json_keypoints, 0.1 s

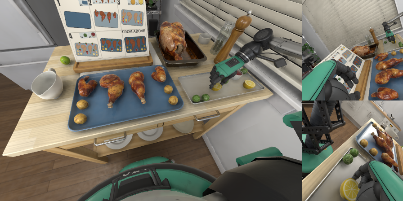R 385 -430 34, 0 0 -100, -10 99 0, 29, tips 15 16 124, 15 75 125, 7 44 74, -10 40 66, -22 39 60. L 530 341 279, 0 -44 -90, -43 81 -39, 14, tips 15 -32 124, 24 -62 125, 6 -61 125, -10 -40 66, -22 -39 60. Base. Head -14 49. Camera 116 -19 412, 55 -16 -82, -25 -97 2
{"right": {"points": [384.6, -430.0, 154.0, 387.3, -454.2, 34.0, 382.4, -405.7, 34.0], "thumb": [14.7, 15.8, 124.4], "index": [14.6, 75.3, 125.5], "middle": [6.5, 43.7, 74.4], "ring": [-10.1, 40.4, 65.9], "little": [-21.6, 39.3, 59.6]}, "left": {"points": [530.3, 393.8, 387.3, 522.5, 355.3, 272.7, 537.2, 327.6, 286.0], "thumb": [15.2, -32.4, 124.2], "index": [23.9, -61.5, 125.2], "middle": [6.2, -61.4, 125.4], "ring": [-9.9, -40.1, 65.8], "little": [-21.5, -39.0, 59.5]}, "base": [0.0, 0.0, 0.000], "head": [-0.250, 0.864]}

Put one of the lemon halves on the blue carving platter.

{"right": {"points": [384.8, -430.0, 175.6, 386.7, -445.9, 55.6, 383.5, -414.0, 55.6], "thumb": [15.7, 29.8, 122.4], "index": [16.6, 62.3, 123.5], "middle": [6.5, 43.7, 71.4], "ring": [-10.2, 40.4, 62.9], "little": [-20.6, 39.3, 56.6]}, "left": {"points": [530.2, 394.2, 387.2, 522.4, 355.6, 272.6, 537.1, 327.9, 286.0], "thumb": [14.9, -31.7, 123.9], "index": [23.6, -61.4, 125.5], "middle": [6.2, -61.8, 125.4], "ring": [-9.9, -40.1, 66.3], "little": [-21.0, -38.9, 60.0]}, "base": [0.1, 0.2, -0.001]}
